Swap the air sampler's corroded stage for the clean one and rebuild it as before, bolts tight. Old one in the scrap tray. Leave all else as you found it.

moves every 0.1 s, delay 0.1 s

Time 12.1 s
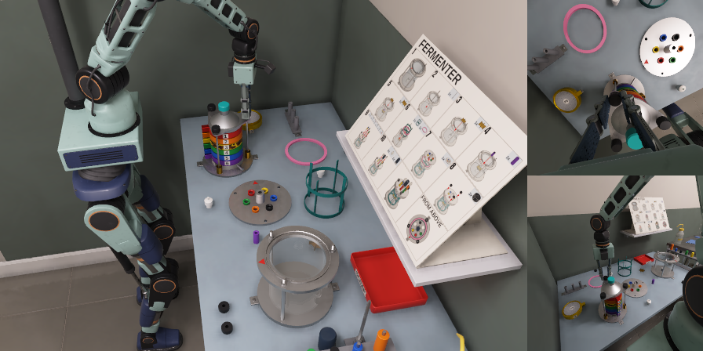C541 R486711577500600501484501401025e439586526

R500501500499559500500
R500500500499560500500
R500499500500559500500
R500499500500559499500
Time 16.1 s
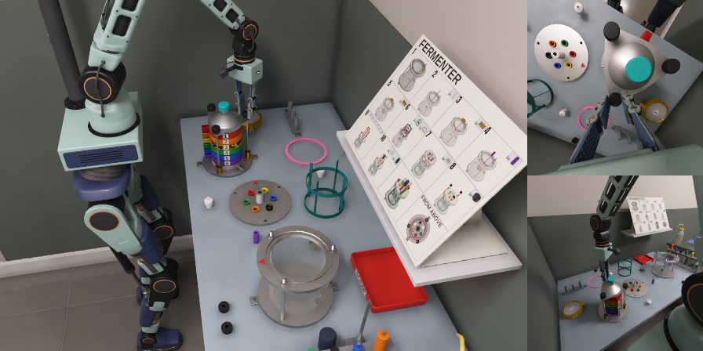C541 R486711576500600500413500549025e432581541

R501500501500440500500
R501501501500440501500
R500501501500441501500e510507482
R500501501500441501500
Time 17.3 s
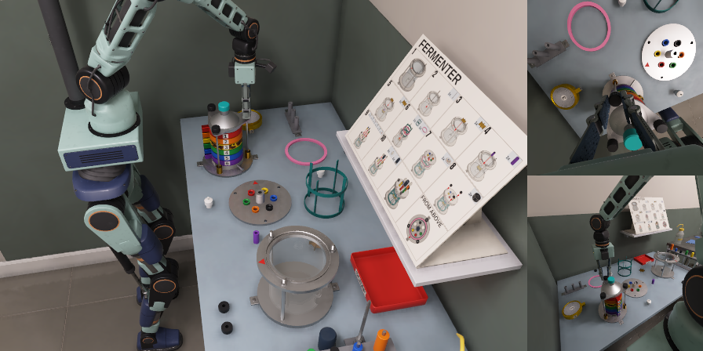C541 R486711577500600500500500400025e439587525

R499501500499506500500
R500500500499525500500
R501500500500544500500
R500500500500555500500
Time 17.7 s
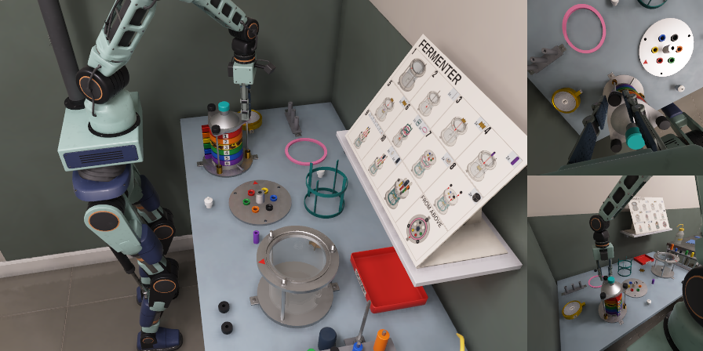C541 R486711576500600500484500401036e439586527

R500499500500558500500
R500499500500558499500
R500500500500559499500
R500500500500560500500
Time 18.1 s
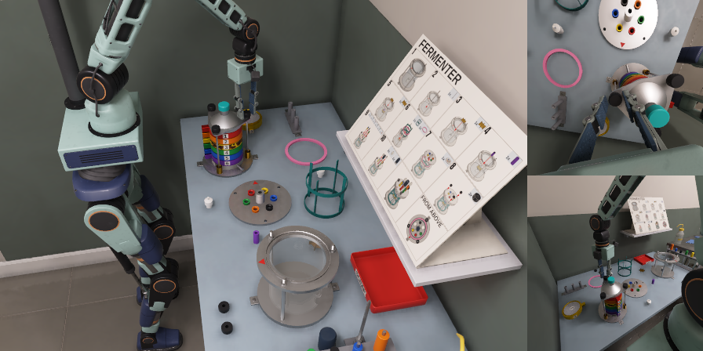C541 R486711576500600500415500447036e435583534

R501499500500560500500
R501500500500560500500
R500500500500559500500
R500500500500560500500
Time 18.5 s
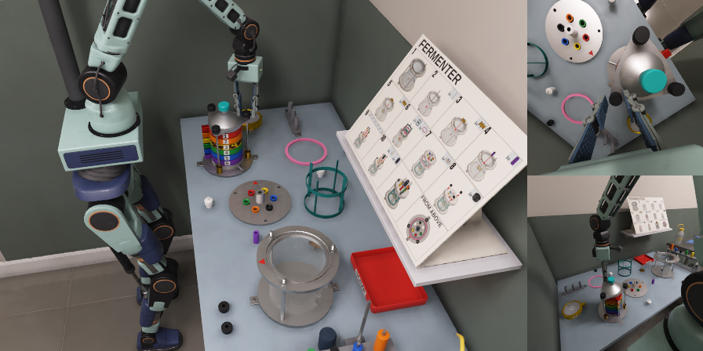C541 R486711576500600500406500533035e432581541

R500500500499560500500
R499500500499559500500
R500499501500558499500
R500499500500558499500
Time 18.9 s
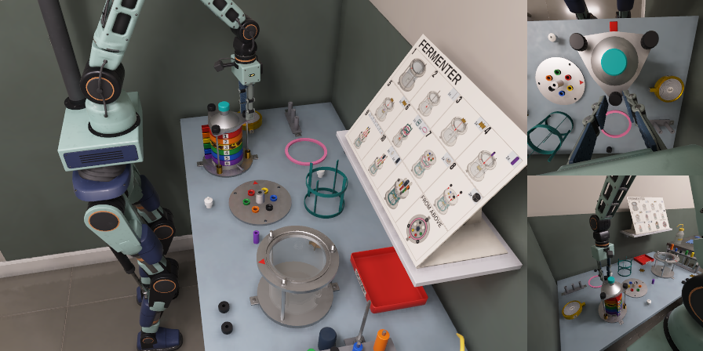C541 R486711576500600500467500595036e430581546

R500500500500559500500e498499507
R500501500500559500500
R500501500500559500500
R499500500500559500500
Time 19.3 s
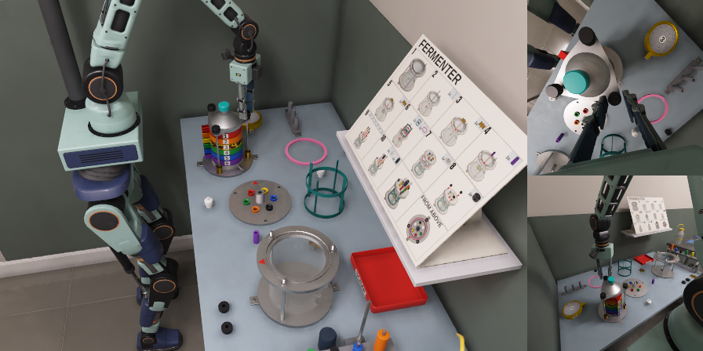C541 R486711576500600500553500585036e429580550

R500499500500560500500
R500500500500560500500
R500500500500559500500
R500500500499557500500
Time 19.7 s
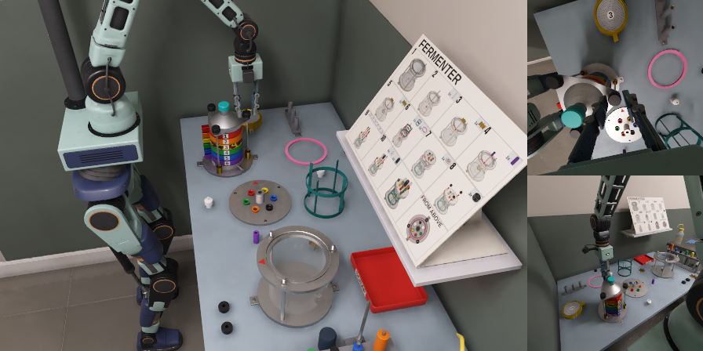C541 R486711576500600500599500512035e427580555

R500500500499551500465
R500500500500533499500
R500500500500510499500
R501500500500480500500
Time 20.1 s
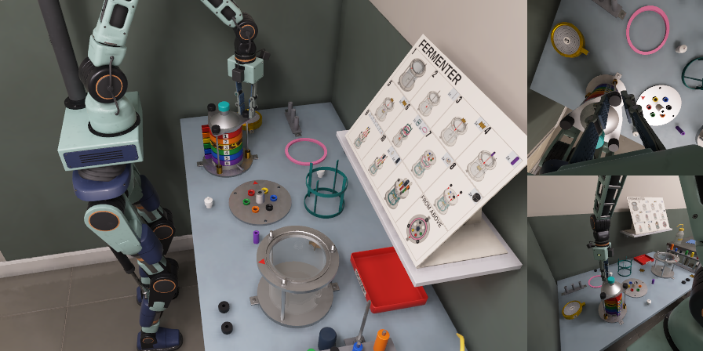C541 R486711577500600500583500445026e425580559

R501500500500455500500
R501500500500444500500
R501500499500440500500
R501500499500440500500
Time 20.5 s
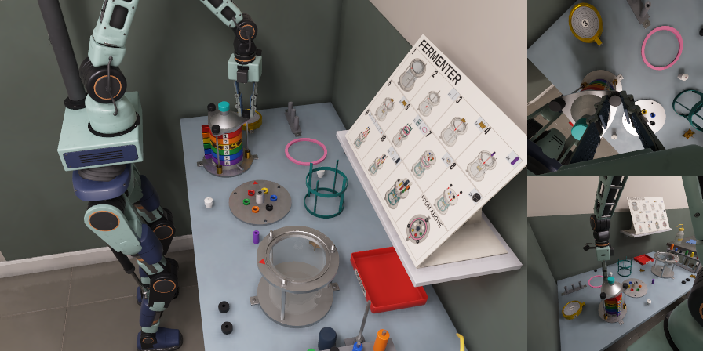C541 R486711577500600500600500495025e426580556

R501500499500440500500
R501500499500441500500
R501500499500440500500
R501500499500441500500
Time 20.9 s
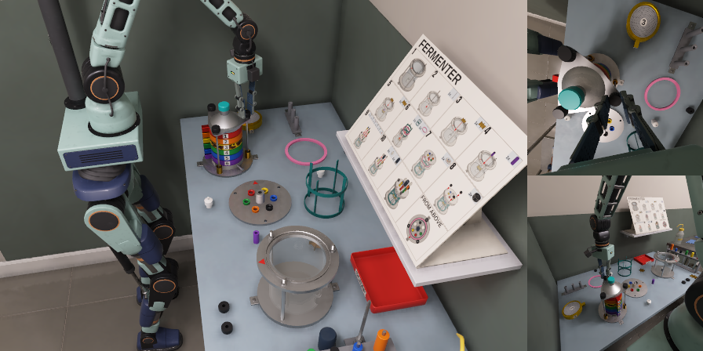C541 R486711577500600500566500575025e428580552

R501500500500440501500e507502486
R501500500500440501500
R501500500500440500500
R501500500500440500500
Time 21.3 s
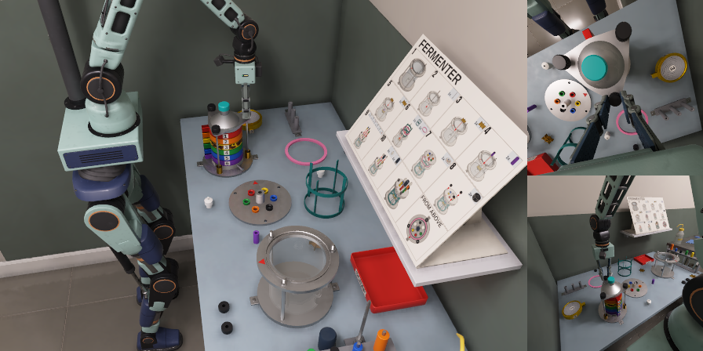C541 R486711576500600500483500599025e430580546

R501500500500441500500
R501500500500441500500
R501500500500441500500
R501500500500440500500
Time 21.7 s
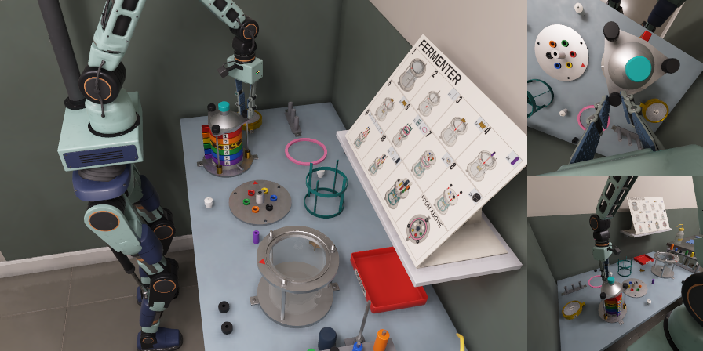C541 R486711576500600500413500550025e432581542

R501501500500440501500
R501501500500440501500e509505482
R500501500500440501500
R500501500500440501500
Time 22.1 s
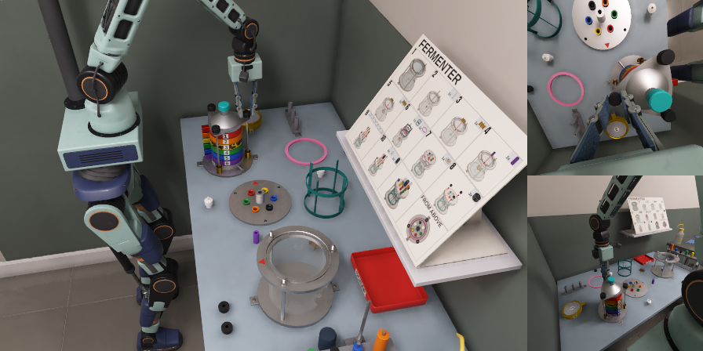C541 R486711576500600500407500463025e434582536

R500501500500440501500
R500501500500442501500
R500501500500446501500
R500501500500467501500
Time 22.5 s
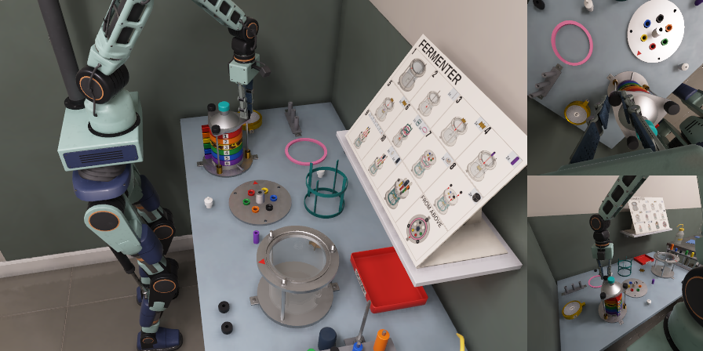C541 R486711577501600500470500405025e438585528

R500501500499488501500
hold
hold
R500501500500502500510
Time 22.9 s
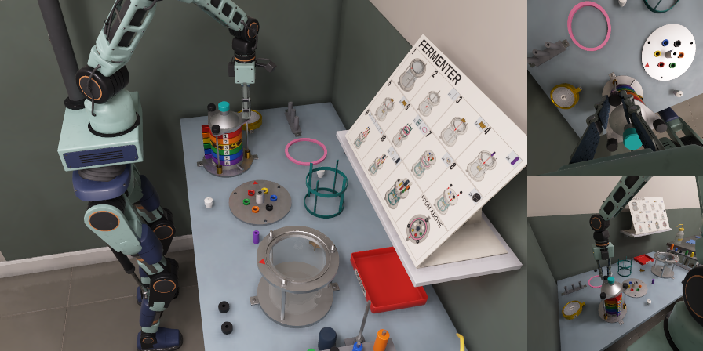C541 R486711577500600500500500400025e439586525

R500501500500507500500
R500501500499525500500
R500500500499543500500
R500499500500554500500
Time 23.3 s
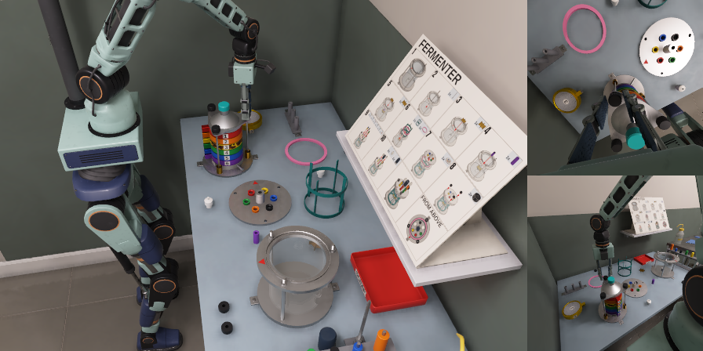C541 R486711576500600500483500401035e439586527

R500499500500559500500
R500500500500560500500
R500500500500559499500
R500500500499559499500
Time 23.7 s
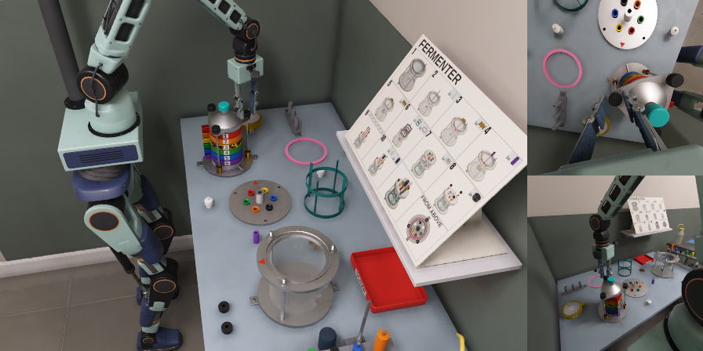C541 R486711576500600500415500447035e435583534

R500499500499558500500
R500500500500560500500
R500500500500559500500
R500500500500560500500
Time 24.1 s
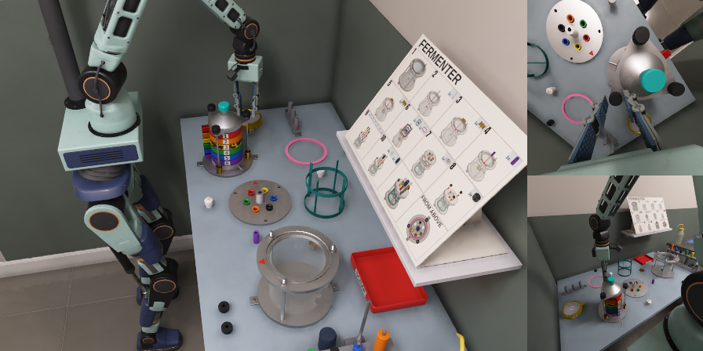C541 R486711576500600500405500533035e432581541

R500500500500559499500
R500500500500560499500
R499499500500559500500
R500500500500559500500
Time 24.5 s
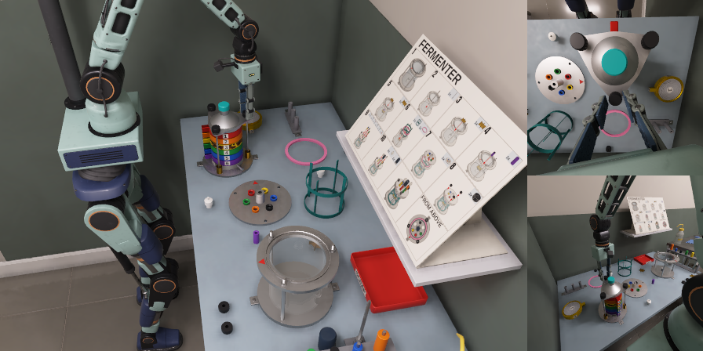C541 R486711576500600500467500594035e430580546

R500500500500559500500e498500507
R500500500500559500500
R500500500500559500500
R500500501500559500500
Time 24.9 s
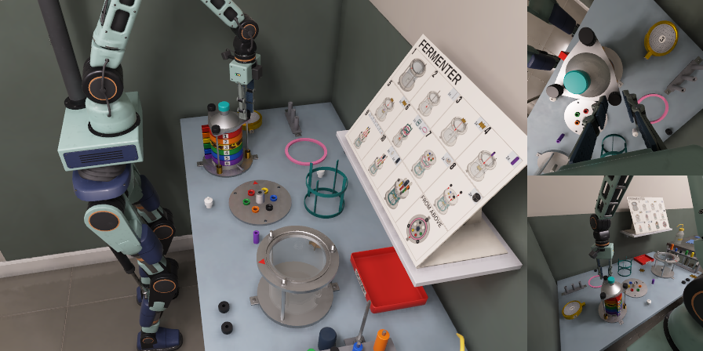C541 R486711576500600500553500585035e428580550

R500500500500559500500
R500500500500559500500
R500500500499559500500
R500500500499557500500
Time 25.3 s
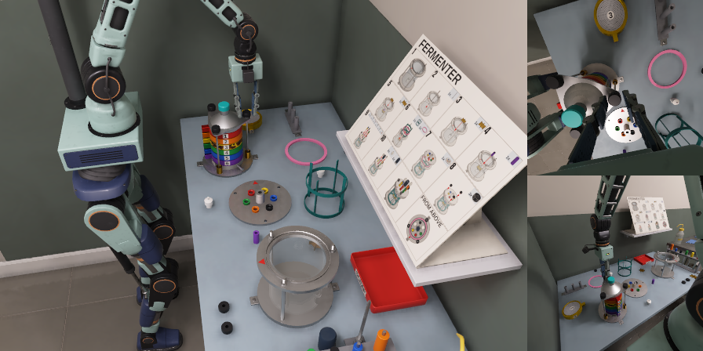C541 R486711576500600501599500512035e427580555

R500500500500551499465
R500500500500532499500
R500500500500509500500
R500500500500480500500
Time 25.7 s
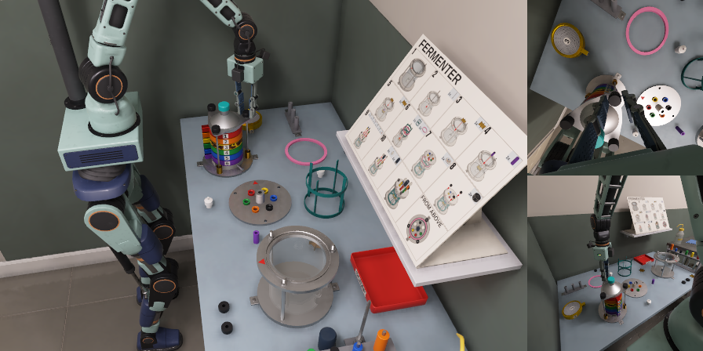C541 R486711576500600500583500445028e425580559

R501500500500455500500
R501500500500443500500
R501500500500441500500
R501500500500440500500
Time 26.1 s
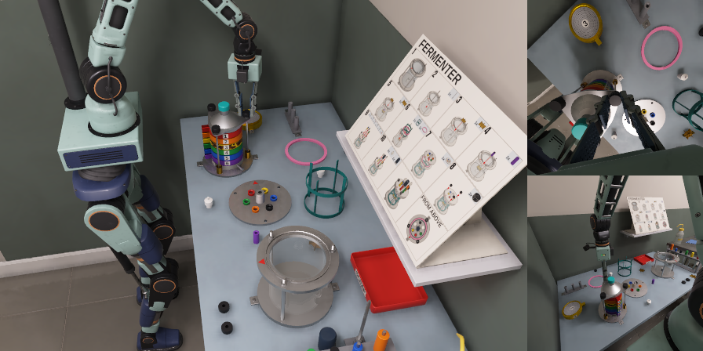C541 R486711577500600500600500494025e426580556

R501500499500439500500
R501500499500439500500
R501500500500441500500
R501500500500441500500
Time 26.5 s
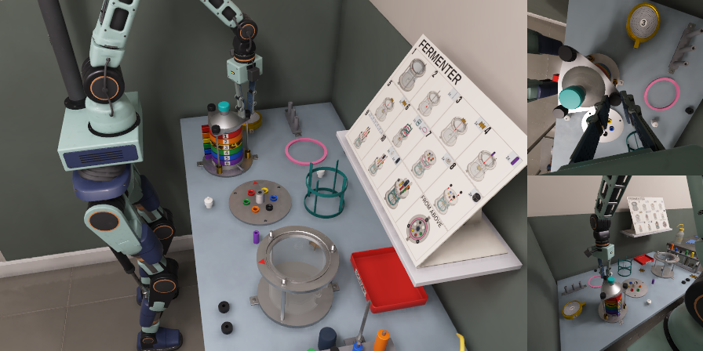C541 R486711577500600500566500575025e427580552

R501500500500440500500e507502487
R501501500499441500500
R501501500500441500500
R501501500500441500500
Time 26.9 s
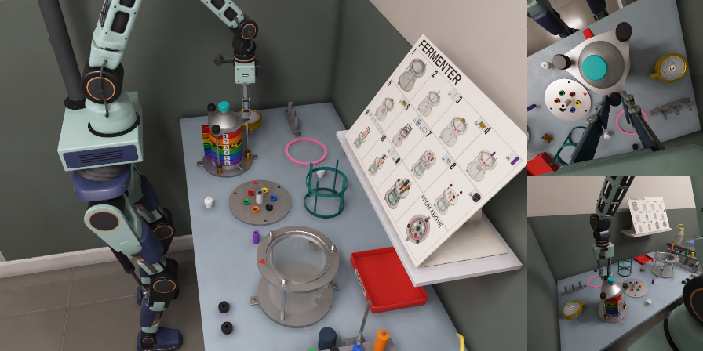C541 R486711576500600500483500599025e429580547

R501501500499440500500
R501501500500441500500
R501501500500440500500
R501501500500441500500
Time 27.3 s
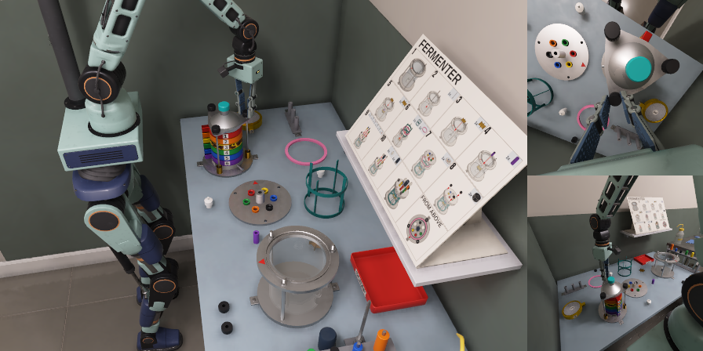C541 R486711576500600500413500549025e431581542

R501501500500440500500
R501501500500441500500e509505483
R500501500500440501500
R500501500500441501500
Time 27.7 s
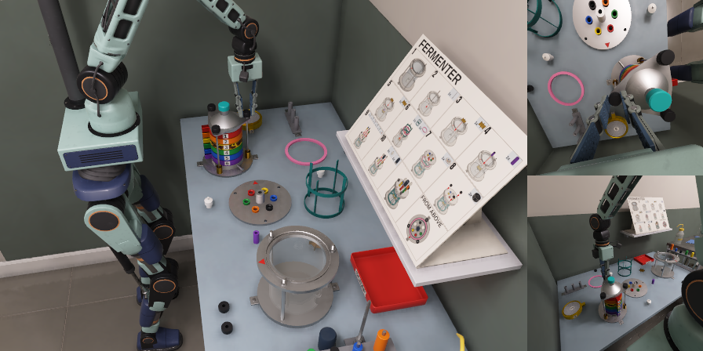C541 R486710576500600500407500463025e434582536

R500501500500440501500
R500501500500441501500
R500502500500446501500
R500502500500467501500
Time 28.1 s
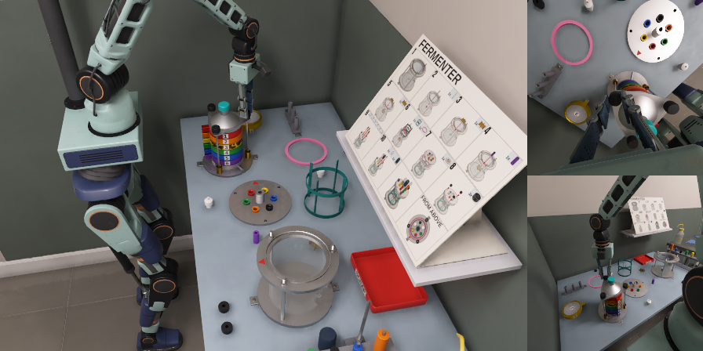C541 R486710577500600500471500404025e438585528

R500502500500488500500
hold
hold
R500502500499502500510
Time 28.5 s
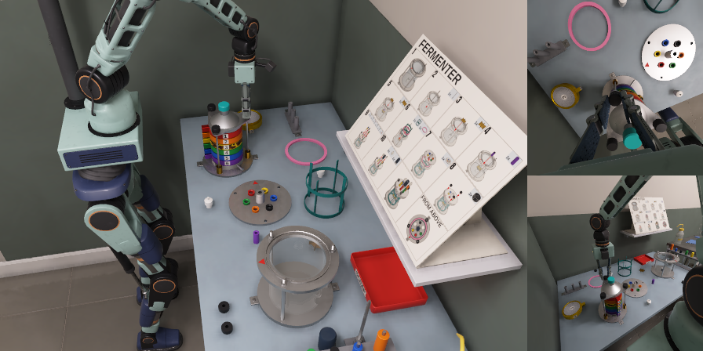C541 R486710577500600500500500400025e439586525

R500502500499506500500
R500501500500520500500
R500499500500534500500
R499500499500547500500
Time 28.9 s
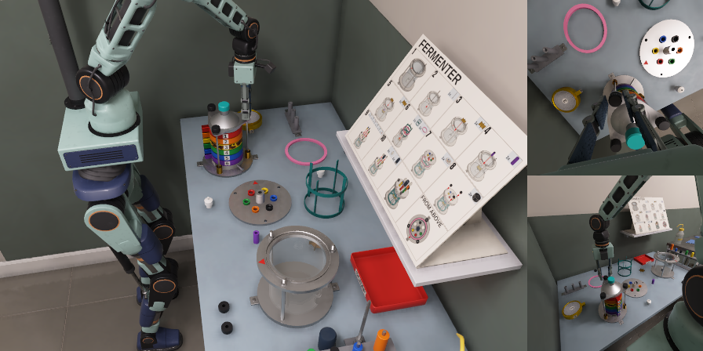C541 R486711577500600500487500401036e439586527

R500500500500555500500
R500499500500559500500
R500499500500559499500
R500500500499560499500
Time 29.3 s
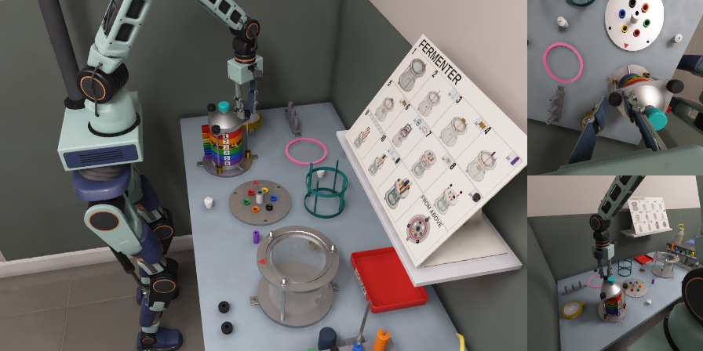C541 R486711576500600500421500439036e435583534

R500500500499560500500
R500500500500559500500
R500500500500559500500
R500500500500559500500
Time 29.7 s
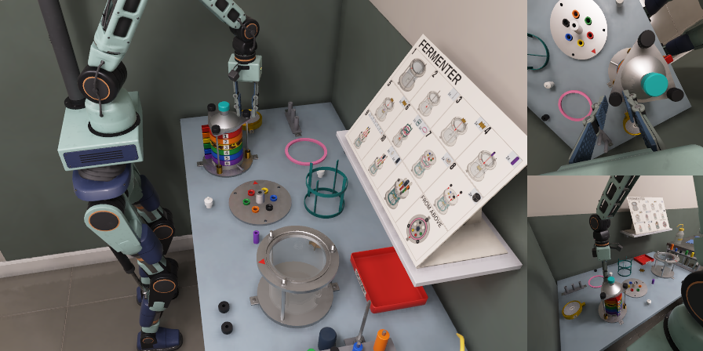C541 R486711576500600500403500524035e432581540

R501500501500559499500
R500500500500560499500
R499500500500559500500
R500500500500560500500e497500508
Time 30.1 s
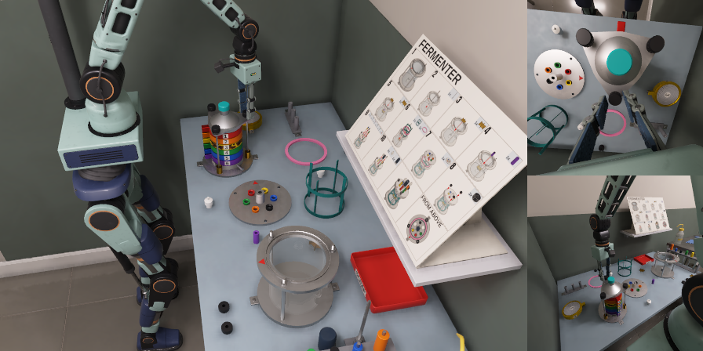C541 R486711576500600500457500590036e430580546

R501500500500560500500
R500500500500559500500
R500499500500559500500
R500500500500559500500
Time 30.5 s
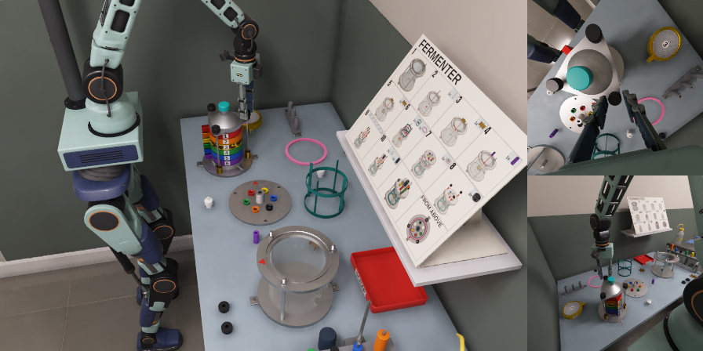C541 R486711576500600500544500590036e428580550

R500500500500558500500
R500500500499551500500
R500500500499541500465
R500500500500525500500
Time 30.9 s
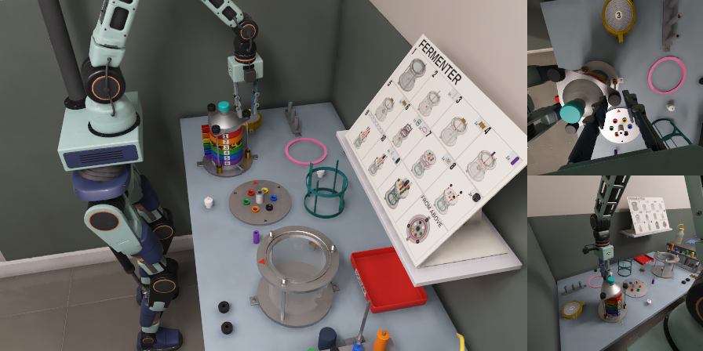C541 R486711576500600500596500527035e427580554

R500500500500507500500
R501500500500479499500
R501500500500455499500
R501499500500443500500
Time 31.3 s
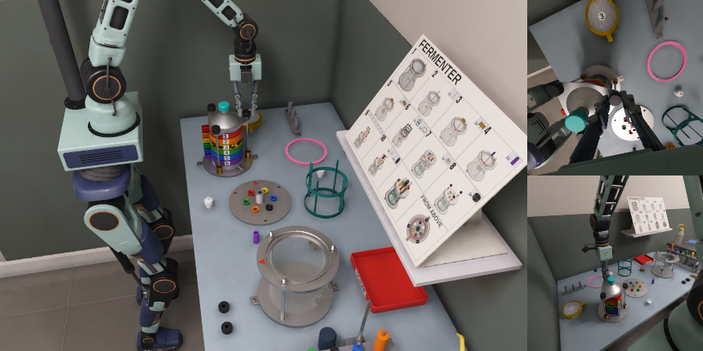C541 R486711576500600500598500518026e426580555

R501499500500441500500
R501499500501440500500
R501499500500440500500
R501499500500441500500
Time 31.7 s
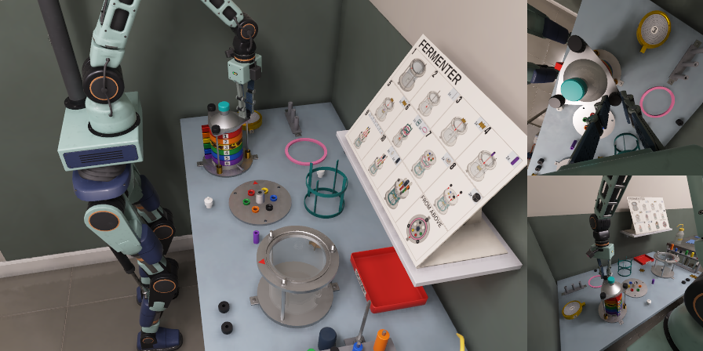C541 R486711576500600500550500587025e428580551

R501499500500441500500
R501499500500440500500e506501485
R501499500500441501500
R501498500500441501500
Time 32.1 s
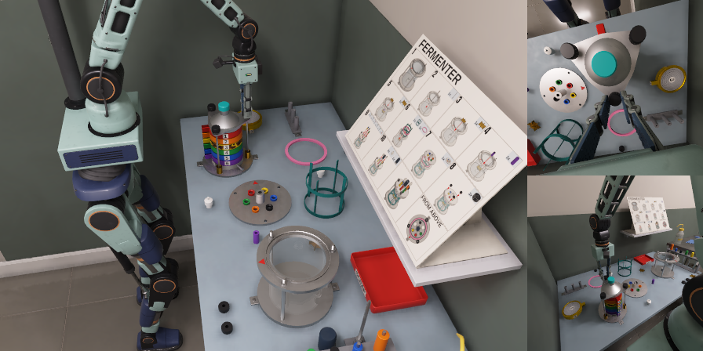C541 R486711577500600500464500593025e430580546

R501498500500440500500
R501498500501441500500
R501498500500441501500
R501498500500441501500
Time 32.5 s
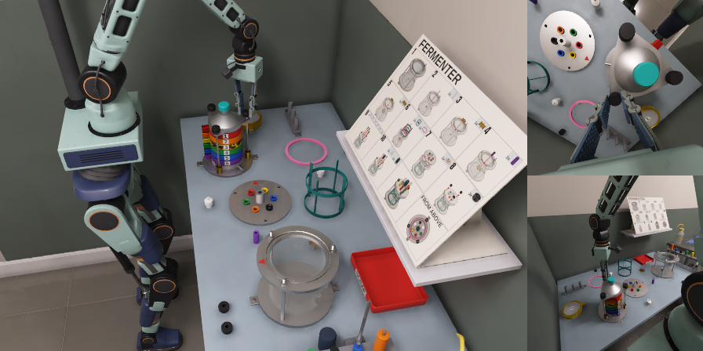C541 R486710577500600500405500530025e432581540

R501498500501440501500
R501498500501441501500
R501498500500440501500
R501498500500440501500
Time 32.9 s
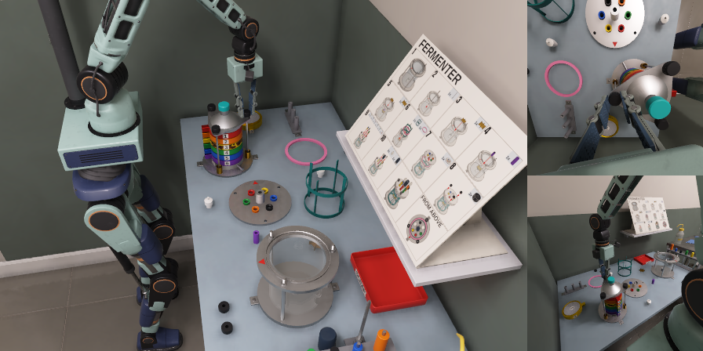C541 R486710577500600500416500445025e435582534

R501498500500440501500
R501498500500441500500e510509478
R501498500500446500500
R501499500500467500500
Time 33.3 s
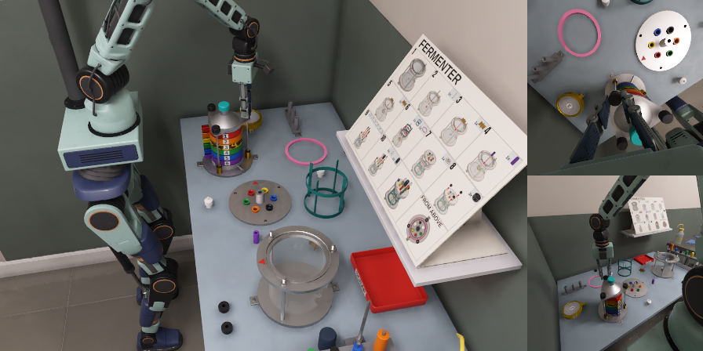C541 R486710577500600500491500400025e438585526

R500500500500488500500
R500500500500498500500
hold
hold
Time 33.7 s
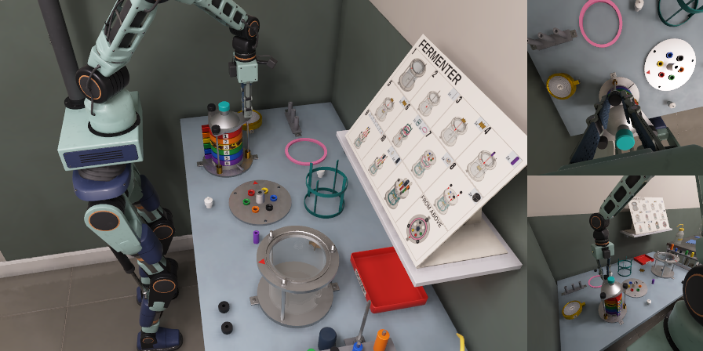C541 R487710577500600500521500402025e440587523

R499489500
R499477500
R500465500
R500457500
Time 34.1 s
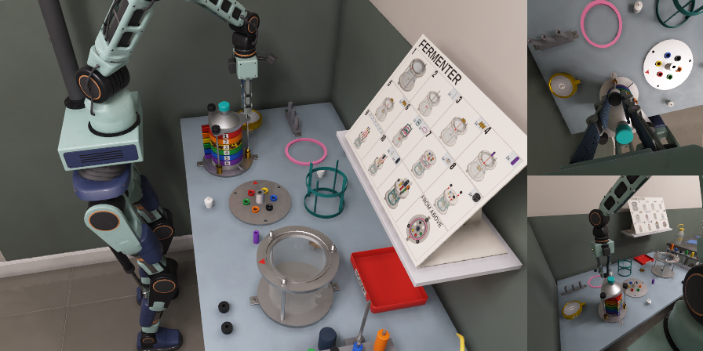C541 R486705576501600500521500402025e437585523

R500453500
R500452500
R500452501
R500452501500501501500
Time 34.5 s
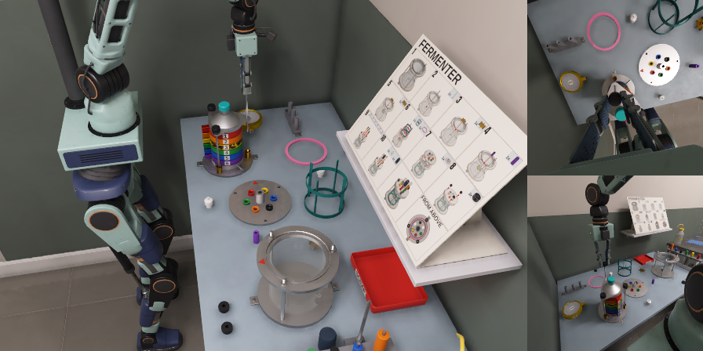C541 R486685576501600500521500402025e425579524

R502456503500504501500
R505464508500509501500
R512483521500521500500
R519502533500533500500
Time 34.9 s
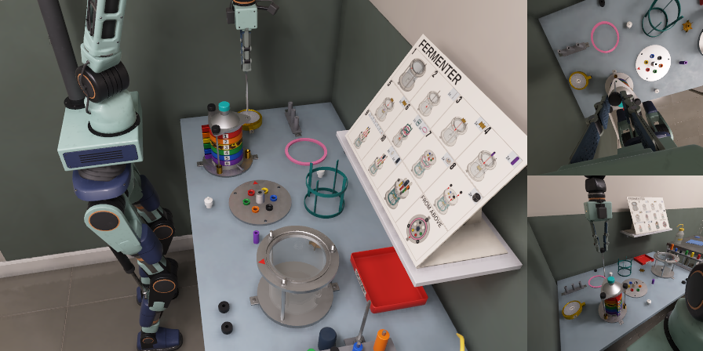C541 R487666578500600500514500401025e419576527

R526515541499539500500
R531518544500542499500
R534519546500544498500
R535520546500545498500
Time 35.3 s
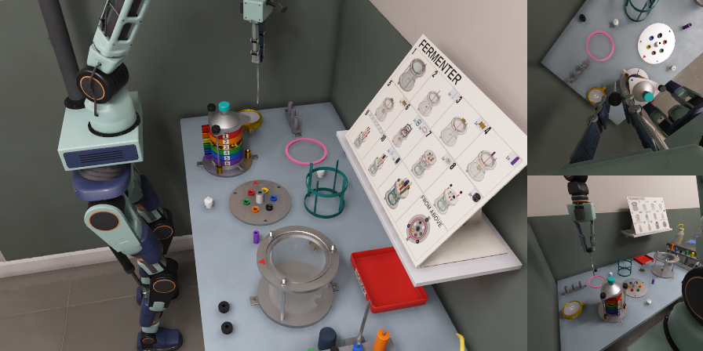C541 R497670594499600499460499408025e436583535

R535521546500544499500
R535520546501544498500
R535519545501544498500
R535519545501544498500
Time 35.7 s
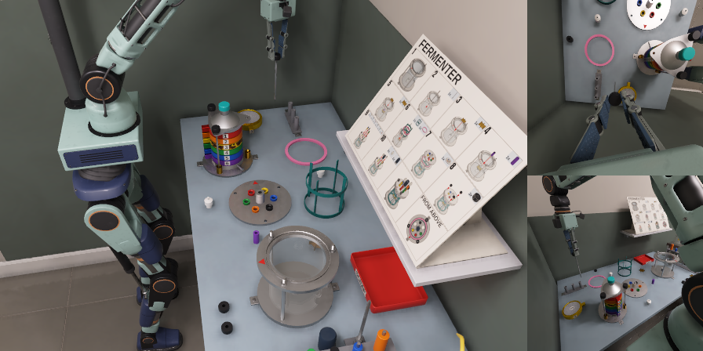C541 R512679614499600499412498453025e452597552

R533520543500543498500
R529519540500542498500
R522517533501539498500
R515516525501536498500
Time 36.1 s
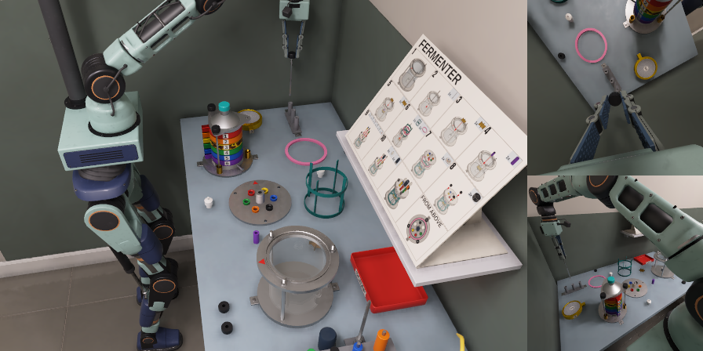C541 R526687633499600499401499515025e461617574

R510512516500526499500
R505508509500516499500
R502504504501508499500
hold
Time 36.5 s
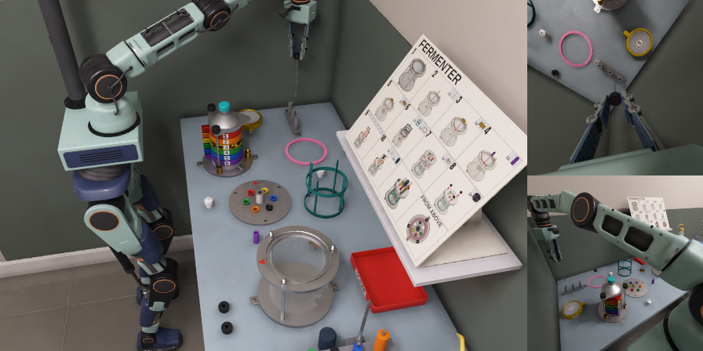C541 R530693641500600499415500553025e462633586

hold
hold
R496504502500500501500
R491509504
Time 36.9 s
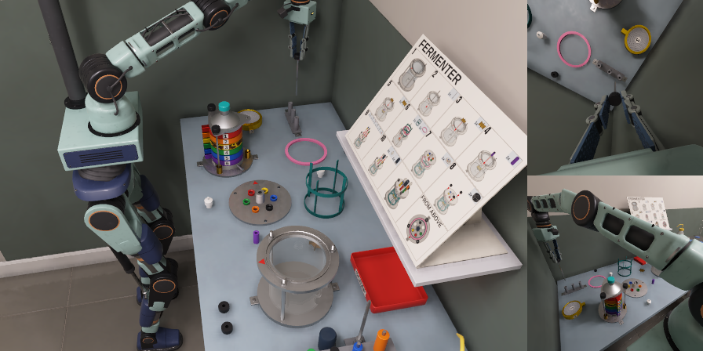C541 R530693641500600500416500555025e462631585

R489514504
R490516503
R494514502
R498512501
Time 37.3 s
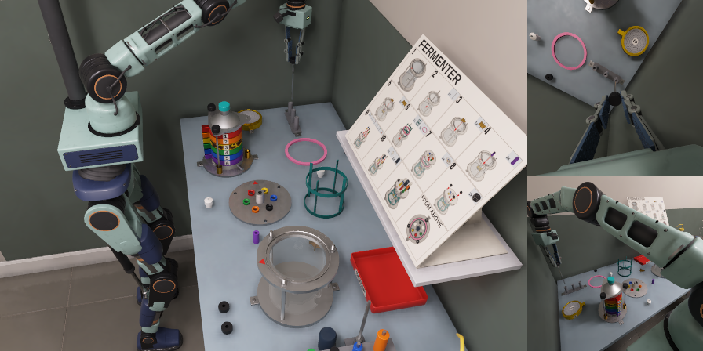C541 R526699643500600500416500555025e462627583

R500510500
R501508499
R501504500
R500502500
